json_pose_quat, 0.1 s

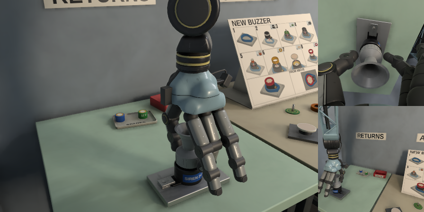R 481 -40 75, 0 0 -100, -99 -14 0, 59, tips 0 -43 176, 30 108 170, 0 40 178, -30 108 170. Camera 90 199 374, 84 -37 -39, -41 -91 -2
{"arm": {"position": [0.481, -0.040, 0.075], "rotation": [0.002, -0.755, 0.656, 0.000], "gripper": 0.059, "thumb": [0.000, -0.043, 0.176], "index": [0.030, 0.108, 0.170], "middle": [0.000, 0.040, 0.178], "ring": [-0.030, 0.108, 0.170]}}

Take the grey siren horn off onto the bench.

{"arm": {"position": [0.481, -0.039, 0.075], "rotation": [0.002, -0.606, 0.795, -0.001], "gripper": 0.062, "thumb": [0.000, -0.044, 0.176], "index": [0.030, 0.122, 0.160], "middle": [0.000, 0.041, 0.178], "ring": [-0.030, 0.121, 0.160]}}
